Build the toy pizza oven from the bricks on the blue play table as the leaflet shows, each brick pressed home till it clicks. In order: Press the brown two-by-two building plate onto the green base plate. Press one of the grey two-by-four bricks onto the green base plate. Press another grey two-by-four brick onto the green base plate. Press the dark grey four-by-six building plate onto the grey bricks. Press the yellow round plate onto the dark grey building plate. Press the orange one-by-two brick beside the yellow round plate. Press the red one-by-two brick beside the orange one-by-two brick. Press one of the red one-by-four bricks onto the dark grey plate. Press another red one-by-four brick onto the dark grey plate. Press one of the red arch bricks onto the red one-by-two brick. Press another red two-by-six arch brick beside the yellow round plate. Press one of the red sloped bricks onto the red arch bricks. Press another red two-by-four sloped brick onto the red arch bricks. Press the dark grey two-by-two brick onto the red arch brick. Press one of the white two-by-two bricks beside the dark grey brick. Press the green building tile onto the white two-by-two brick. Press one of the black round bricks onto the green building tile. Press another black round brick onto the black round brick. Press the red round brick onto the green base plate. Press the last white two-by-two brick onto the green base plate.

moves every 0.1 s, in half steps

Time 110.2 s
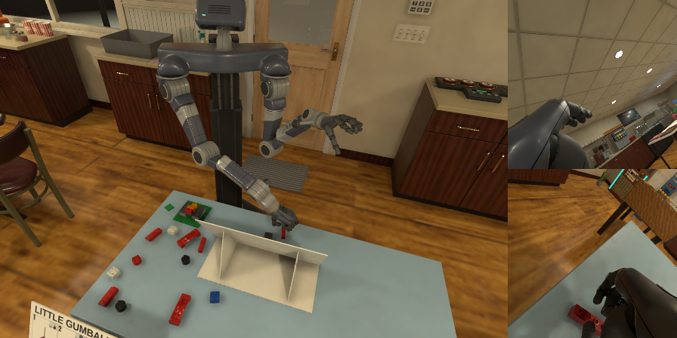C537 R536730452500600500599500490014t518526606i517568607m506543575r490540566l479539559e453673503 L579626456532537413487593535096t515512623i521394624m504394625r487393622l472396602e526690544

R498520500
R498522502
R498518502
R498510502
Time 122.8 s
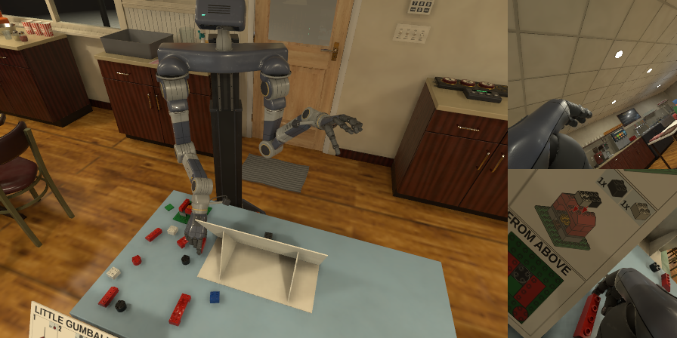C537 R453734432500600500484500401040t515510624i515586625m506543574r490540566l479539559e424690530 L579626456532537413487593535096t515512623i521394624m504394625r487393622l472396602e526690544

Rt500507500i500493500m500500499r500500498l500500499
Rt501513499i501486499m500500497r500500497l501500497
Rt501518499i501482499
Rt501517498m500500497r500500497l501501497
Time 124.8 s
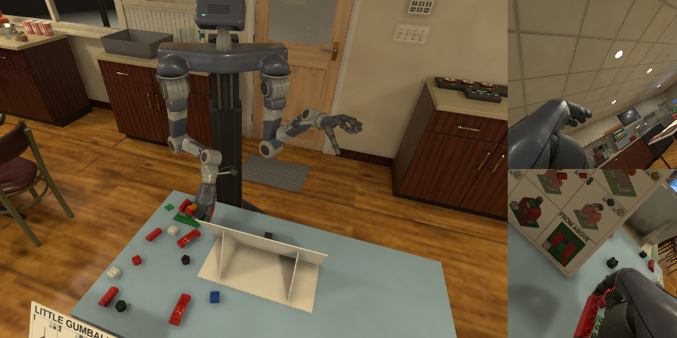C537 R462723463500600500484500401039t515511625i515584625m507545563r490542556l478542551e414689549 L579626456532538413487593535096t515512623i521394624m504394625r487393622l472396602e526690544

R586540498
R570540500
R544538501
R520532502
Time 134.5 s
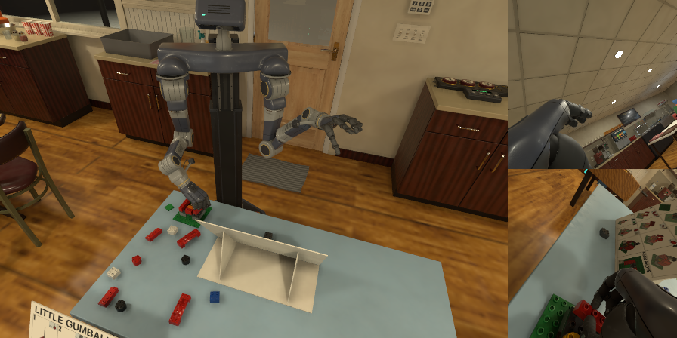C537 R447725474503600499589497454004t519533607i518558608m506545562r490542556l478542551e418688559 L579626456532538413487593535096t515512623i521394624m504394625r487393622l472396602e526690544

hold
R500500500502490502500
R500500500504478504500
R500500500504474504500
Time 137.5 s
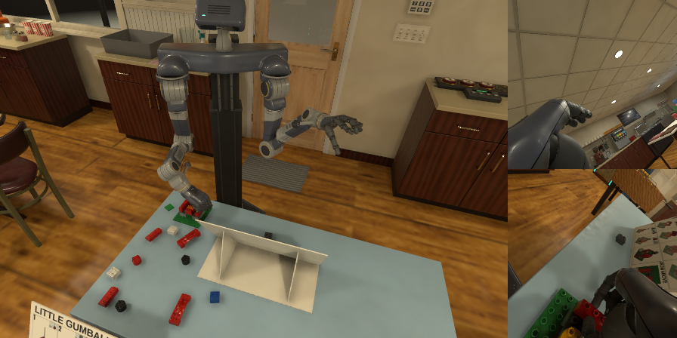C537 R447728474499600503596502472006t520532606i518560608m506545562r489543556l478542551e419689551 L579626456532538413487593535096t515512623i521394624m504394625r487393622l472396602e526690544

R498492502
R498476500500502500500t499499500i499503500m500499504r500498503l500499503
R497460492500506500500t498499501i499503501m500498507r501497504
R492456469500516500500m500499508r500498506l501498506
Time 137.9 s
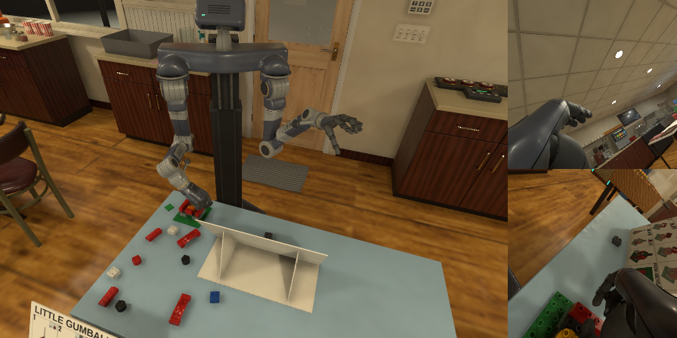C537 R447723473499600503595501470011t519528606i518565607m506544566r490541559l478541553e420689550 L579626456532537413487593535096t515512623i521394624m504394625r487393622l472396602e526690544

R486460445498524500500m500499507r500500504
R479478426498528500500i500501500m500500505r500500503l500500503
R476500414498530500500r500500502l500500502
R476516412498530500500r500500502l500500502
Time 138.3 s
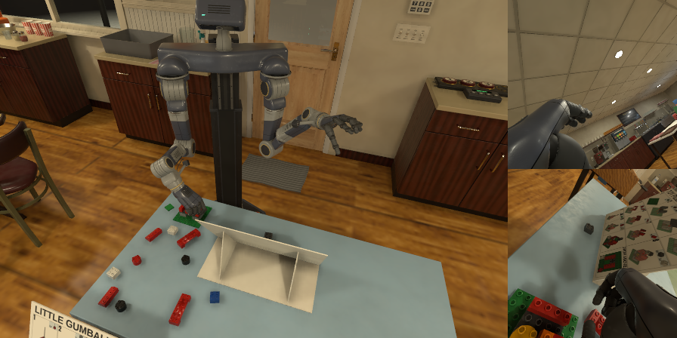C537 R443718458500600502587501451012t518528606i517567608m506543573r490540563l478540557e422690539 L579626456532538413487593535096t515512623i521394624m504394625r487393622l472396602e526690544

R476528418498530500500r500500502
R480538430496528500500r500500502
R486544445496524500500
R490540469498518500500
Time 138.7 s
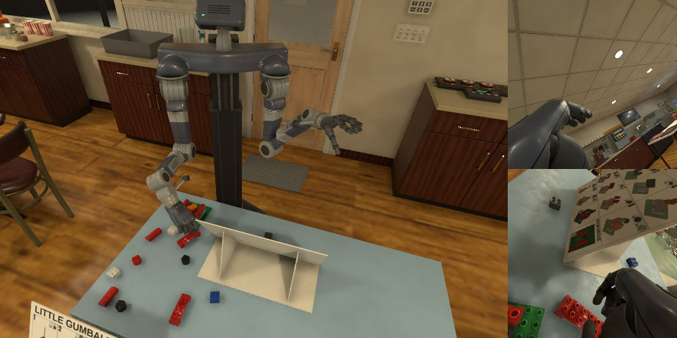C537 R439726442500600501575500434013t518528606i517567608m506544574r490540566l478540559e423690530 L579626456532538413487593535096t515512623i521394624m504394625r487393622l472396602e526690544

R495534489498512500500
R500520500
hold
hold
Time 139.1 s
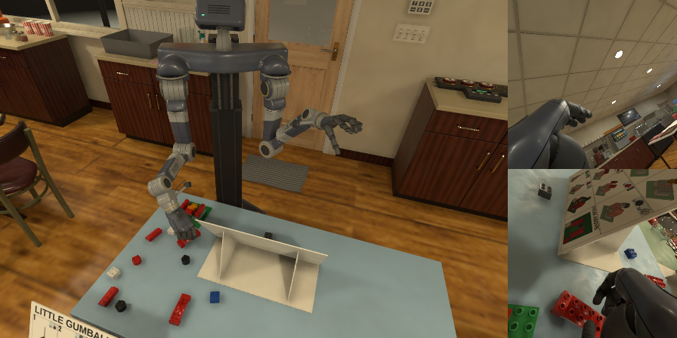C537 R438730440500600501572500430013t518528606i517567608m506544574r490540566l478540559e423690531 L579626456532537413487593535096t515512623i521394624m504394625r487393622l472396602e526690544

hold
R498508500
R498514500
R498514502
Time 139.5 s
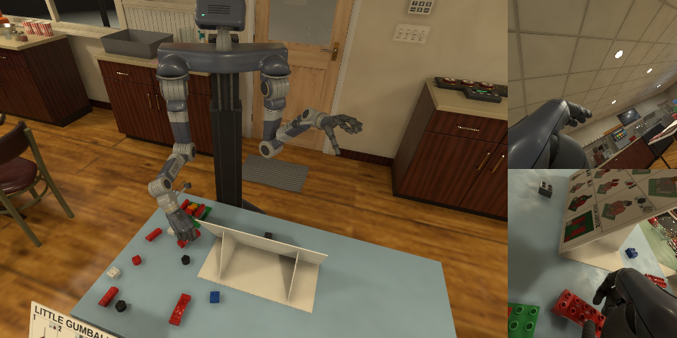C537 R438732440500600500572500430013t518528606i517567608m506544574r490540566l478540559e423690531 L579626456532538413487593535096t515512623i521394624m504394625r487393622l472396602e526690544

R500512502
R500508502
hold
hold
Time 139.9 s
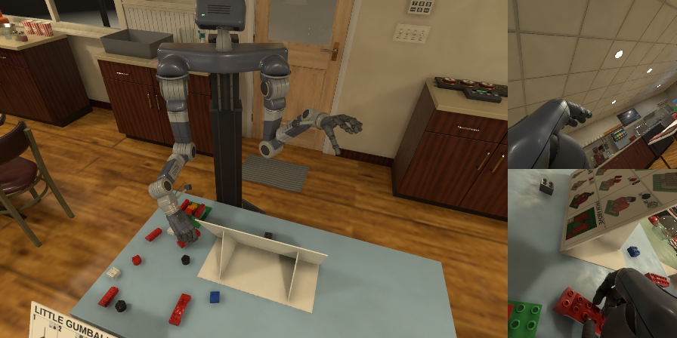C537 R438734440500600500572500430012t518528606i517567608m506544574r490540566l478540559e423690532 L579626456532537413487593535096t515512623i521394624m504394625r487393622l472396602e526690544

Rt500504500i501496500
Rt500505500i501495500
hold
Rt500501499i500498499
Rt500504497i500495497m500500498r500500498l501500498
Rt500507496i501492496m500500497r500500497
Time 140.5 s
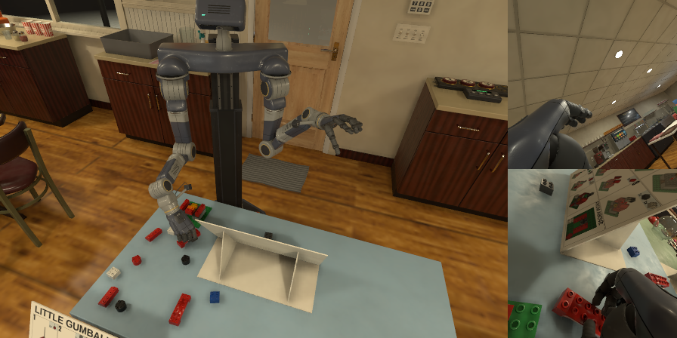C537 R438734440500600500572500430011t518529607i518565608m506544574r490540566l478540559e423690532 L579626456532537413487593535096t515512623i521394624m504394625r487393622l472396602e526690544

Rm500500497l501500497
Rm500500497r500500497
Rt500503499i500497499m500500497r500500497l500500498
Ri500498499m500500497l500500498
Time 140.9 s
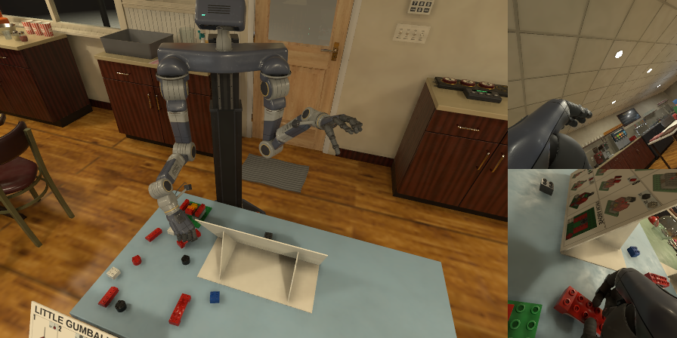C537 R438734440500600500572500430007t518531606i518563607m507544569r490540561l479540555e423690532 L579626456532537413487593535096t515512623i521394624m504394625r487393622l472396602e526690544

Rm500500497r500500497l500500498
R500496500m500500497r500501498l500501498
R500480502t500502499m500501498
R500458502
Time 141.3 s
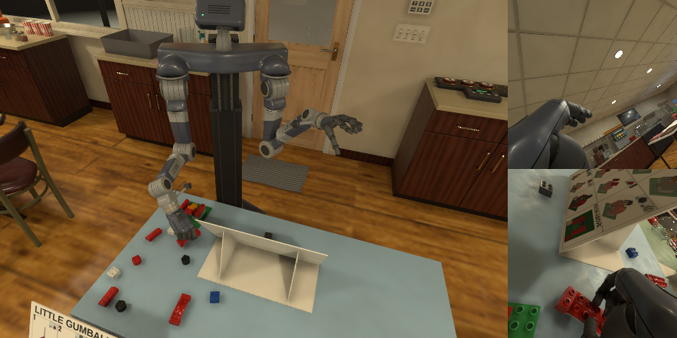C537 R438731440500600500572500430007t518531606i518563607m507544565r490541559l479541553e423690531 L579626456532538413487593535096t515512623i521394624m504394625r487393622l472396602e526690544

R500438502r500501499
R498428500
R498438500i500497499
R500454502500500500500m500500499r500501499l500501499
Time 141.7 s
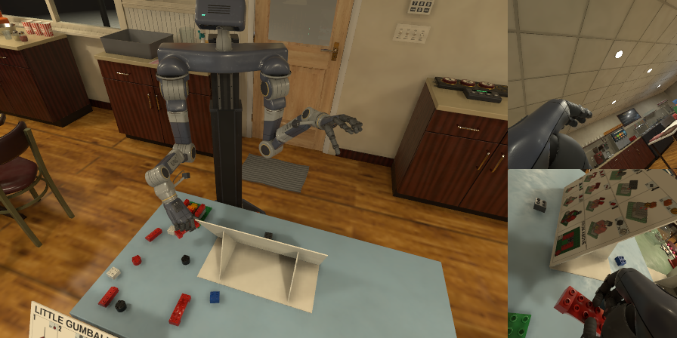C537 R438719440500600500572500430008t518531606i518563607m506545565r490542558l479541553e424690529 L579626456532537413487593535096t515512623i521394624m504394625r487393622l472396602e526690544

R500474502t500503499i501496499m500500498r499501498
R500490502t500504499i501495498l500501498
hold
Rt500503499i500496499
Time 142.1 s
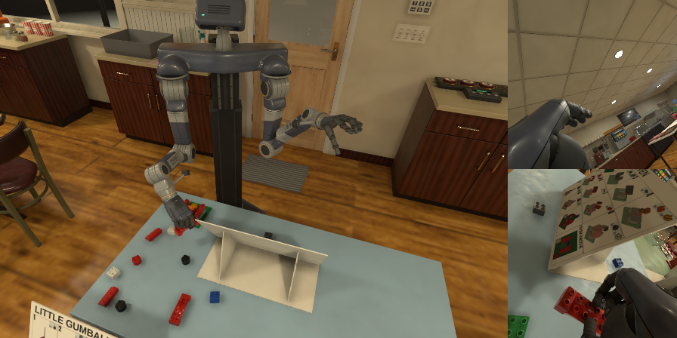C537 R438715440500600500572500430008t518531606i518563607m507545563r489542556l478542551e424689528 L579626456532537413487593535096t515512623i521394624m504394625r487393622l472396602e526690544

Rl501499500
Rm500500501r500500501l501499501 B495496505
B487490514
B477483524
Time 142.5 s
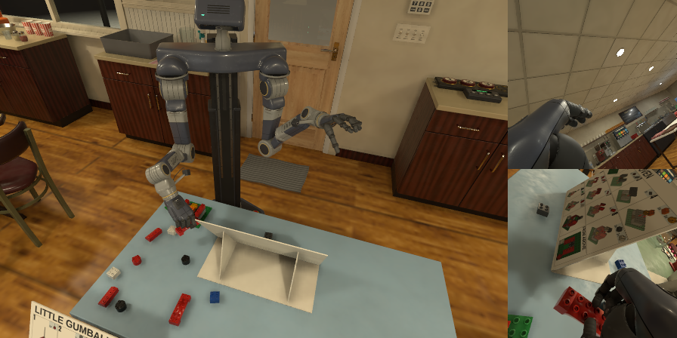C537 R439715442500600500574500432008t518531606i518563608m507545564r490542557l479541552e422689529 L580626462535538414486593535096t515512623i521394624m504394625r487393622l472396602e524690548

B469477532
B462471540
B456466546
B452462551
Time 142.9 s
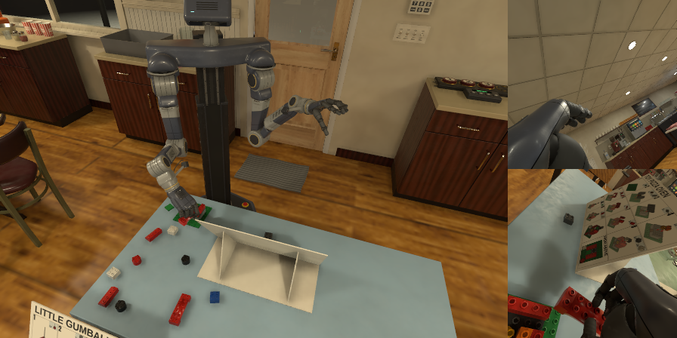C537 R439715456500600500582500442008t518531606i518563608m506545564r490542557l479541552e413689538 L576626493545538419482593533096t515512623i521394624m504394625r487393622l472396602e511690569

B451460553
B450460554
B451461553
B453463550
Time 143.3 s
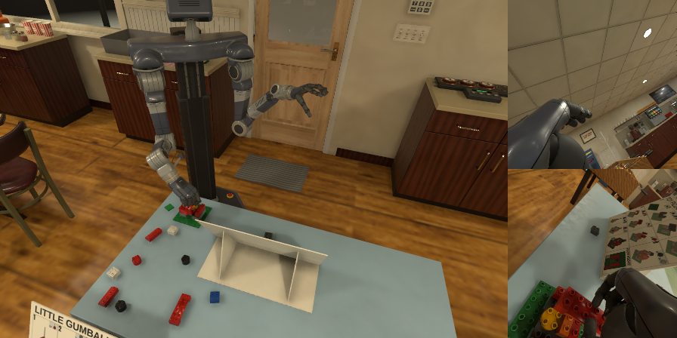C537 R437715469500600500589500455008t518531606i518563608m506545564r490542557l479541552e397689548 L567626527557537427477593530096t515512623i521394624m504394625r487393622l472396602e490690595

B457467545
B463472539
Rt500504499i501495498 B471477532
B479484523
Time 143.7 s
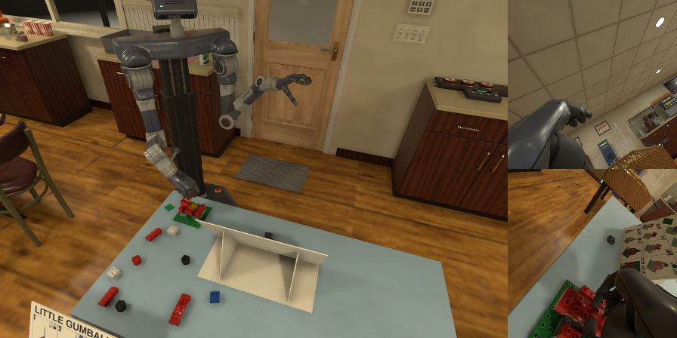C537 R434715482500600500594500467008t518531607i518562608m506545564r490542557l479541552e385689554 L554625556566537435474593526096t515512623i521394624m504394625r487393622l472396602e471690612

Rt500505498 B488491513
hold
hold
Rt501504498i501496498
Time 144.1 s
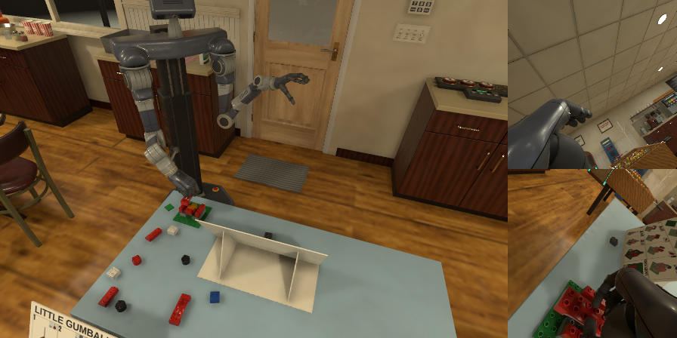C537 R434715483500600500595500468008t517531607i518562608m507545564r490542557l479541552e383689555 L554626558567538436473593526096t515512623i521394624m504394625r487393622l472396602e468690615

hold
Rt500504498
hold
hold
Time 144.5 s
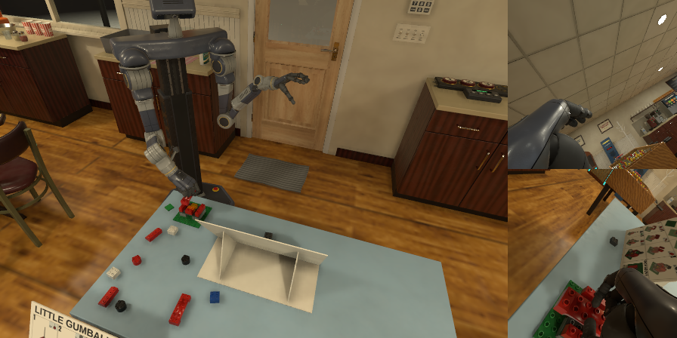C537 R434715483500600500595500468008t518531607i518562608m506545564r490542557l479541552e383689556 L554625558567537436473593526096t515512623i521394624m504394625r487393622l472396602e468690615

hold
hold
hold
R499484497500506500500
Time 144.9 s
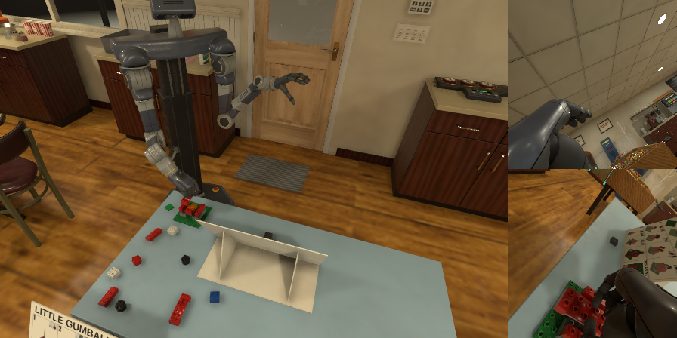C537 R434715483500600500595500468008t518531607i518562608m506545564r490542557l479541552e383689555 L554626558567538436473593526096t515512623i521394624m504394625r487393622l472396602e468690615

R498474493500516500500
R501482492500530500500
R501494490500544500500
R499502489500552500500
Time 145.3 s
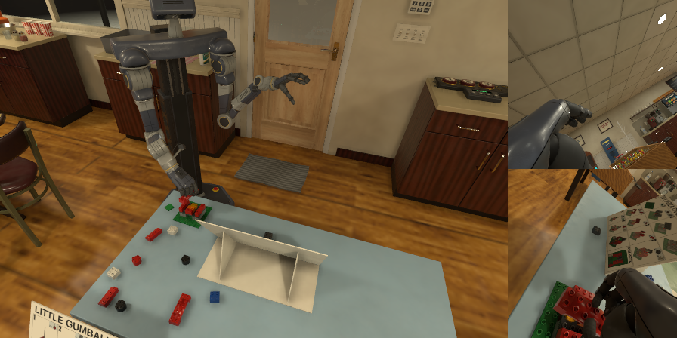C537 R434712480500600500583500444008t518531607i518562608m506545564r490542557l479541552e383690557 L554626558567537436473593526096t515512623i521394624m504394625r487393622l472396602e468690615

R500504487498556499500
R500504487500558500500
R499504489500556500500
R499506489500556500500t501505498i501495497
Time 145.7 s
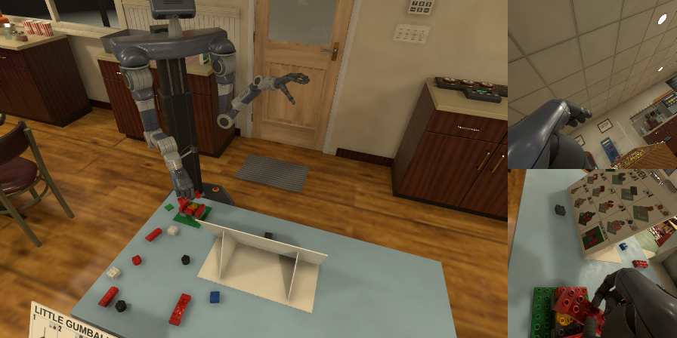C537 R434713477500600500552500414008t518531607i518562608m506545564r490542557l479541552e381690560 L554626558567537436473593526096t515512623i521394624m504394625r487393622l472396602e468690615

R501508490500556500500t501506498
R501508490500556500500t501507497i501494497m500500499r500501499l500501499
R499508489500558500500t500508497i501493497
R499508489498558499500t500509496i501492496
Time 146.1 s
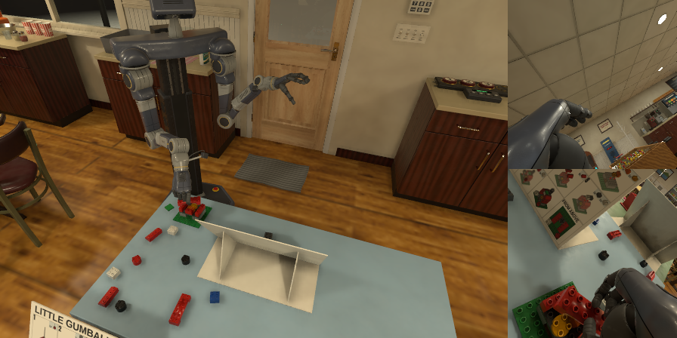C537 R434715475500600500511500401008t518531607i518562608m507545564r490543557l478542551e383690559 L554626558567537436473593526096t515512623i521394624m504394625r487393622l472396602e468690615

R501508492498556499500r500500499
R500508494500552500500t501508496m500501499
R500508494500546500500t501507497i501494497
R499510496500534500500t501504498i501496498
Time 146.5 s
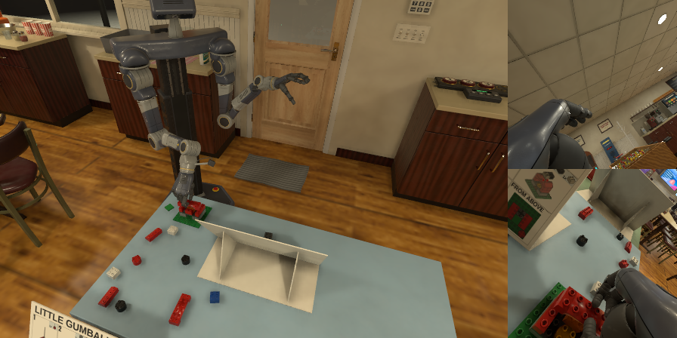C537 R435717473501600500474500403008t518531607i518562608m506545563r490543556l478542551e389688555 L554626558567538436473593526096t515512623i521394624m504394625r487393622l472396602e468690615

R499510497500522500500m500499501r500500501
R498506499500512500500m500499502l500499501
hold
hold
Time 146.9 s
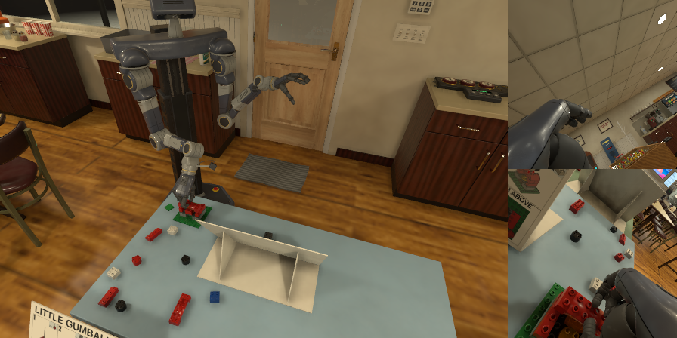C537 R435719473500600500466500406008t518531607i518562608m506544564r490543557l478541552e391688554 L554626558567537436473593526096t515512623i521394624m504394625r487393622l472396602e468690615

R498500499503498499500
R497502497504496499500
hold
R497502501
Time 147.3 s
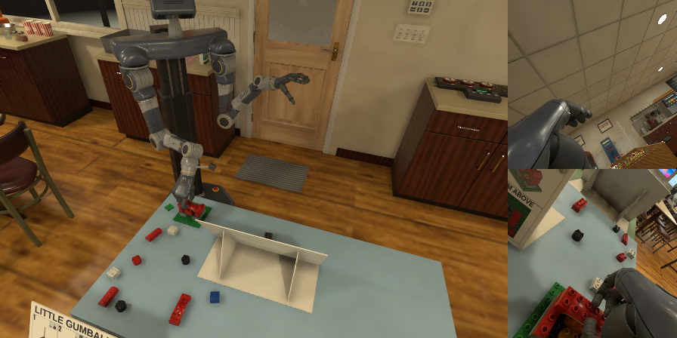C537 R435719472500600502468502405008t518531607i518562608m506545565r490543557l478541552e391688553 L554626558567538436473593526096t515512623i521394624m504394625r487393622l472396602e468690615

R499504502
R499506502
hold
hold
R499506502t500505498
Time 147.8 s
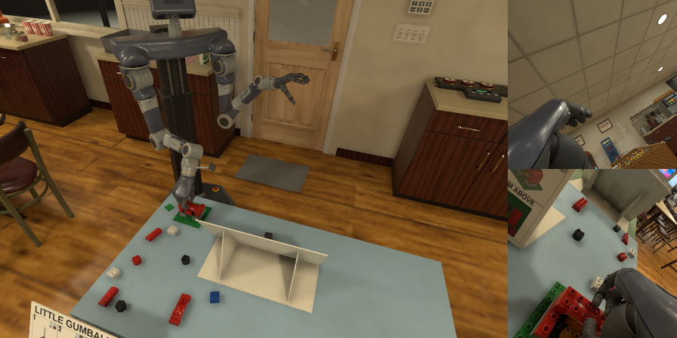C537 R435720472501600502468502405008t518531607i518562608m506545565r490543557l478541552e391688554 L554626558567537436473593526096t515512623i521394624m504394625r487393622l472396602e468690615

R499510502t500506498i501495498l501500500
R499514502t500507498i501494498m500500499
R497518501t500507497i501493497r500500499l501501499
R497520501t500508497i501492497
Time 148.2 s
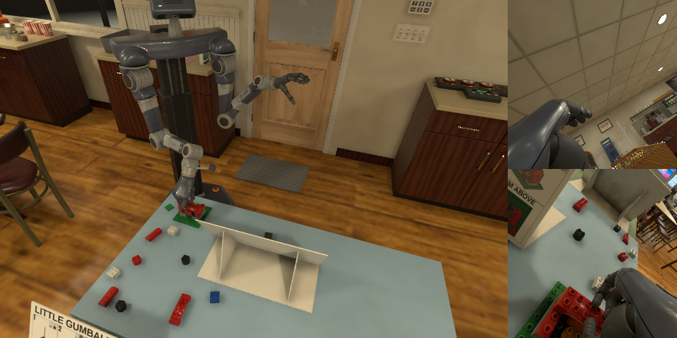C537 R435721472501600501468501405008t518531606i518563607m507545564r490543557l478542551e391688554 L554626559567537436473593526096t515512623i521394624m504394625r487393622l472396602e468690615

R497522501t500509497m500501499
hold
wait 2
R497508501t500505499i501496499
R497500501t500501500i500499500
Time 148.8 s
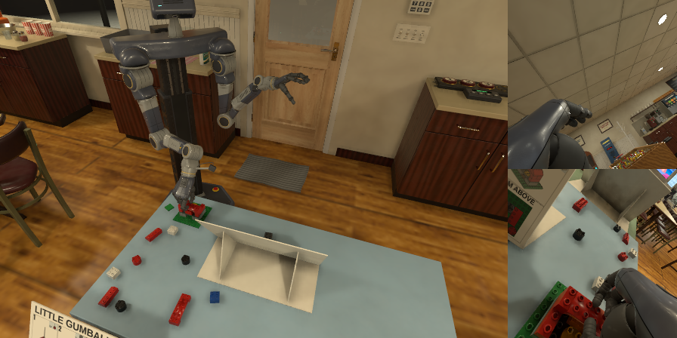C537 R435721472501600501468501405008t518531606i518563607m506545563r490543556l479542551e391688554 L554626559567537436473593526096t515512623i521394624m504394625r487393622l472396602e468690615

R497498501t500498500i500501500
R499496502t500497500i500503500
R499494502
R497490501m500499502r500499502l500499501
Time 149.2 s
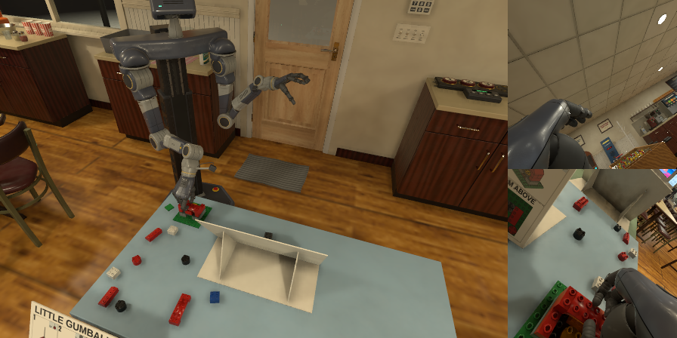C537 R435721472500600502468502405012t518528606i518565607m506546563r490543556l479542551e391688554 L554626558567537436473593526096t515512623i521394624m504394625r487393622l472396602e468690615

R497476501m500498506l501498503
R499460502i499501500m500498507r500498506l501498506
R499454502m500499507r500500504l500499504
R497458501t499499500m500500505r500499503
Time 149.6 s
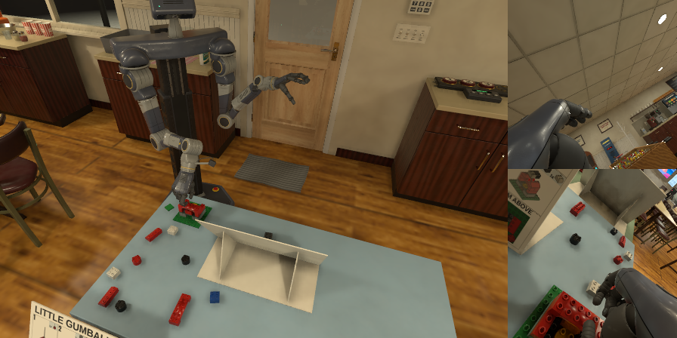C537 R435714472501600502468502405012t518528606i517566607m506543570r490541561l479540556e392687552 L554626558567537436473593526096t515512623i521394624m504394625r487393622l472396602e468690615

R497474501m500500504r500500502l500500502
Rr500500502
Rr500500502
Rr500500502l500500502
hold
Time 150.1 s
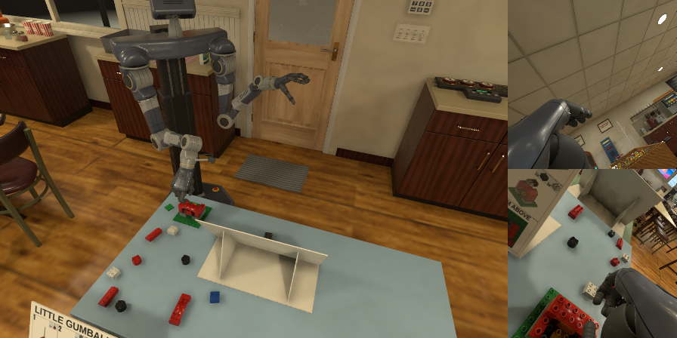C537 R435710473500600502468502405013t517527606i517566607m506543574r490541564l479540558e393687552 L554626558567537436473593526096t515512623i521394624m504394625r487393622l472396602e468690615

Rr500500502 B500496503
Rr500499501 B500489507
B501482512
B502474517
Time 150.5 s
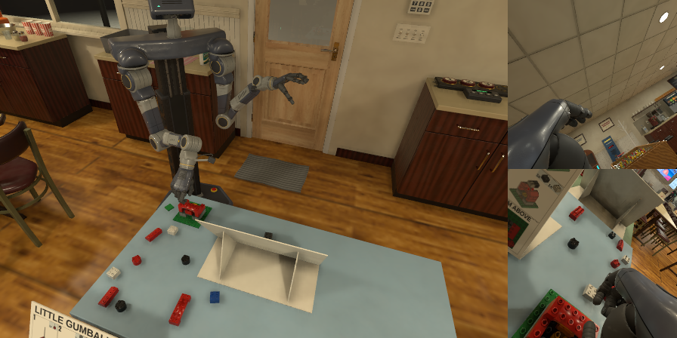C537 R434710471500600502470502405013t517527606i517566607m506543574r490540566l478540559e391687549 L552626559568538437472593525096t515512623i521394624m504394625r487393622l472396602e464690614

B502467523
B502460527
B503455531
B503449535
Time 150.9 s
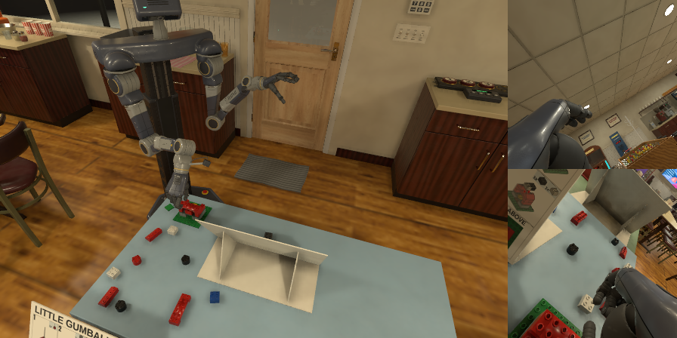C537 R431710463500600502478502403013t517527606i517566607m506543574r490540566l478540559e382687538 L541626561573537443471593523096t515512623i521394624m504394625r487393622l472396602e449690608

B504444538
B504440541
B505437544
R498500499 B505434546
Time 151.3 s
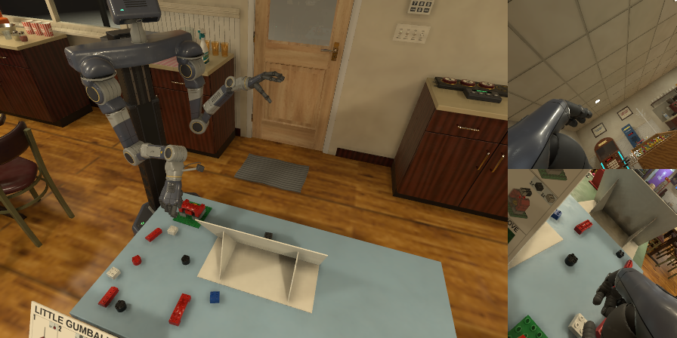C537 R428710452500600502490502400013t517527606i517566607m506543574r490540566l478540559e370687519 L525626562580537452468593519096t515512623i521394624m504394625r487393622l472396602e428690598

B506431547
B506430548
B505430548
B505431547
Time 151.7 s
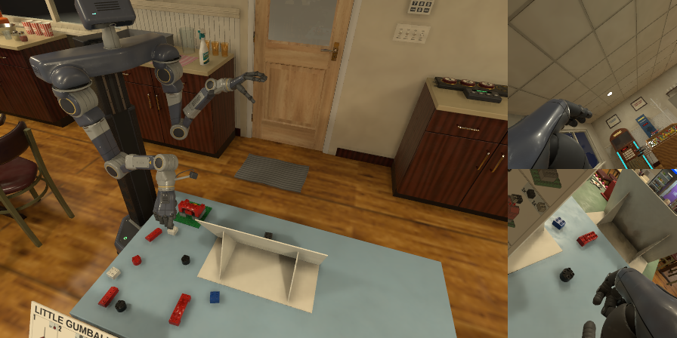C537 R426710439500600502503502400013t517527606i517566607m506543574r490540566l478540559e359687496 L508626561585537463466593515096t515512623i521394624m504394625r487393622l472396602e405690582

B505432547
B505434546
B505436543
B505440540
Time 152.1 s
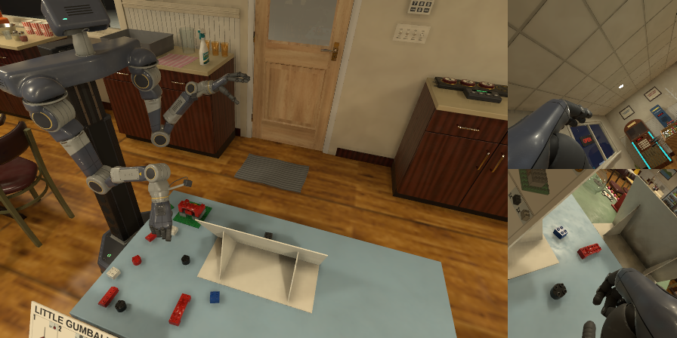C537 R426710423500600502519502402013t517527606i517566607m506543574r490540566l478540559e351687472 L487626557590537477464593510096t515512623i521394624m504394625r487393622l472396602e385690564

B504445538
B503450535
B503456530
B502462526
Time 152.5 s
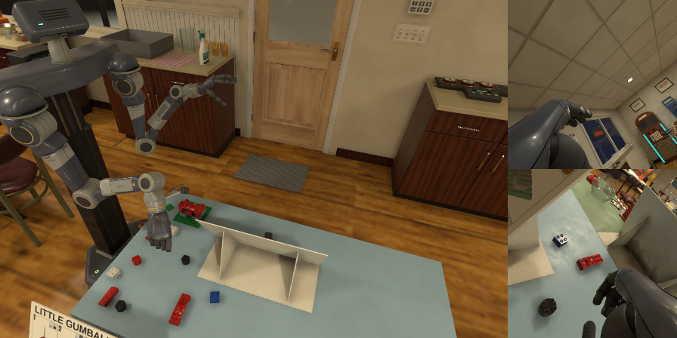C537 R428711414499600502528502404013t517527606i517566607m506543574r490540566l478540559e348687453 L476625552592537486463593506096t515512623i521394624m504394625r487393622l472396602e372690548

B502468522
B501475517
B501483512
B500491507
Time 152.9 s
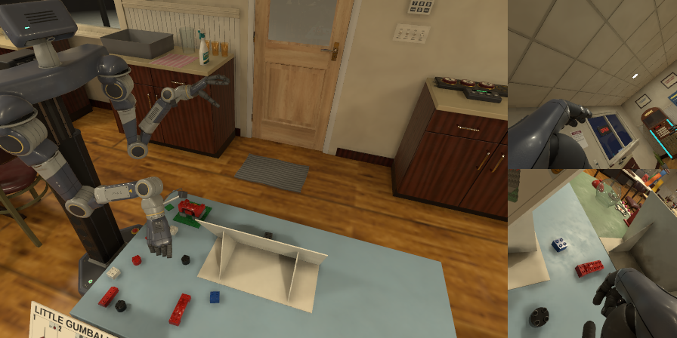C537 R429711407499600502535502406013t517527606i517566607m506543574r490540566l478540559e347687443 L468625549592537492463593504096t515512623i521394624m504394625r487393622l472396602e365690539

hold
hold
hold
hold
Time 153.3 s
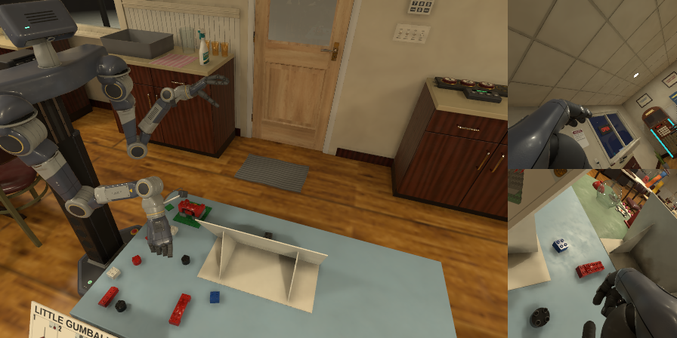C537 R429710408499600502535502406013t517527606i517566607m506543574r490540566l478540559e347687443 L468626550592538492463593503096t515512623i521394624m504394625r487393622l472396602e365690539

hold
hold
hold
hold
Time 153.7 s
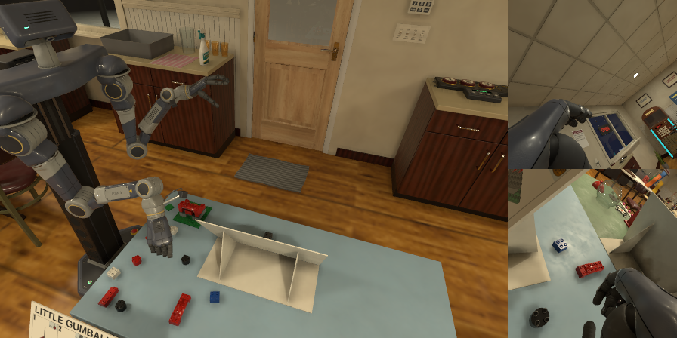C537 R429710408499600502535502406013t517527606i517566607m506543574r490540566l478540559e347687443 L468626549592537492463593503096t515512623i521394624m504394625r487393622l472396602e365690539

R503488486500494500500
R509482469500486500500
R518500446500470500500
R525522426499454498500
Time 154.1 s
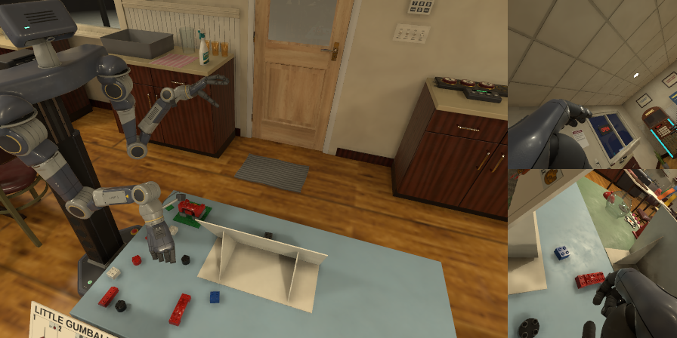C537 R433710399498600501550502414013t517527606i517566607m506543574r490540566l478540559e349686441 L468626549592537492463593503096t515512623i521394624m504394625r487393622l472396602e365690539

R527534415499446498500
R528540412499444498500
R529544414499442498500
R528546417498442497500
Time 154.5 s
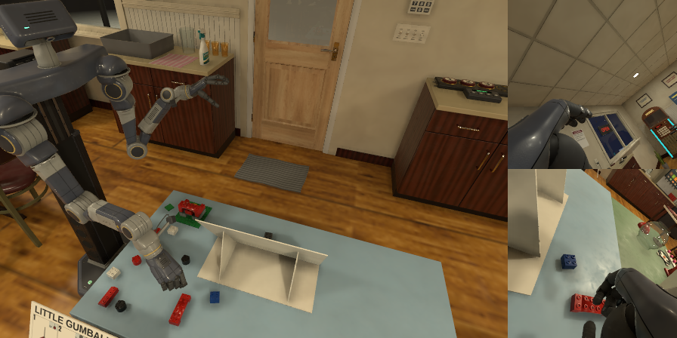C537 R439719380498600501582502443013t517527606i517566607m506543574r490540566l478540559e352685434 L468626549592537492463593503096t515512623i521394624m504394625r487393622l472396602e365690539

R525546423500446496500
R520544433500452496500
R511540458498466497500
R505534481498480497500
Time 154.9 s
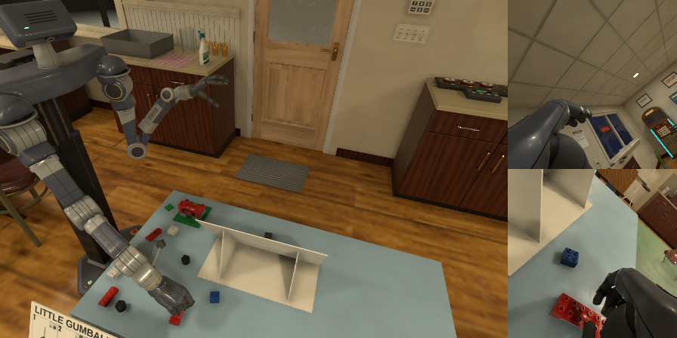C537 R443729368499600500596500470013t517527606i517566607m506543574r490540566l478540559e359680424 L468626549592537492463593503096t515512623i521394624m504394625r487393622l472396602e365690539

R501520494499490498500
hold
R498498501
hold
R498500501
